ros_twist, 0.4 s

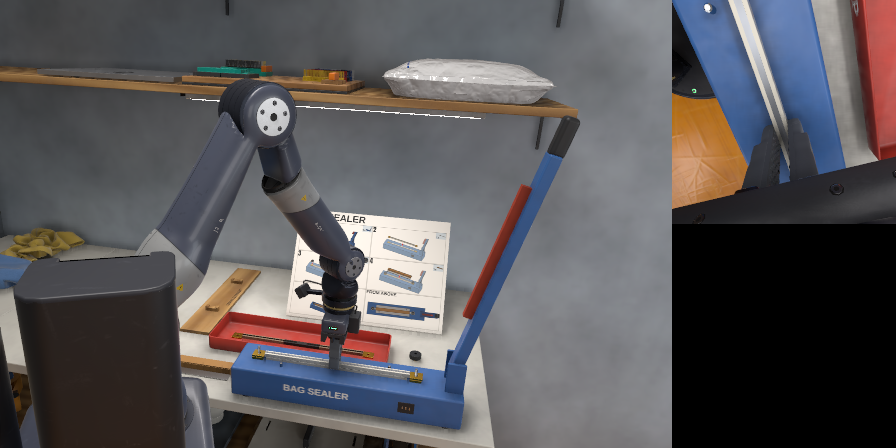R 196 -367 88, 0 1 -100, 89 -46 0, 11. Base. Camera -655 -75 685, 90 -30 -32, -30 -95 5

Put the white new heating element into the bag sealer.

twist: {linear: {x: 0.000, y: 0.000, z: 0.000}, angular: {x: 0.01, y: 0.01, z: 0.00}}
gripper: {position: 0.044}
cmd_vel: {linear: {x: 0.000, y: 0.000}, angular: {z: 0.000}}
